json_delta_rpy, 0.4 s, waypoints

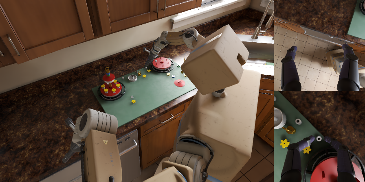R 575 -514 48, 45 11 -88, 22 -97 0, 26, tips 0 -22 146, 0 21 147. L 407 349 294, 46 -8 -88, -17 -98 0, 126, tips 0 75 146, 0 -74 147. Base. Camera 31 528 917, 37 -60 -70, -87 -49 -4

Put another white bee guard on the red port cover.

{"right": {"position": {"x": -0.6, "y": 0.7, "z": -21.0}, "thumb": {"thumb_x": 0.0, "thumb_y": 0.1, "thumb_z": -0.6}, "index": {"index_x": 0.0, "index_y": -0.1, "index_z": 0.1}}, "left": {"position": {"x": -0.1, "y": -0.1, "z": 0.1}, "rotation": {"roll": -0.1, "pitch": 0.0, "yaw": 0.0}}}
